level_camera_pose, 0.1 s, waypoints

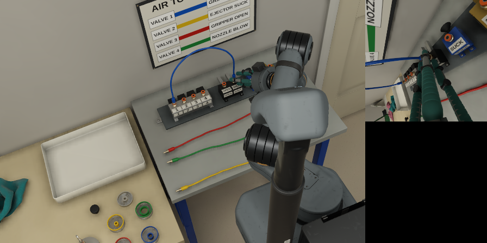R 45 1321 1116, -59 56 58, 81 40 43, 28. Base. Camera 1403, -10 81 57, 99 13 0
R511830529441556558581540543028 B500500500

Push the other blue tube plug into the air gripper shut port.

R514825524441555559581540543028
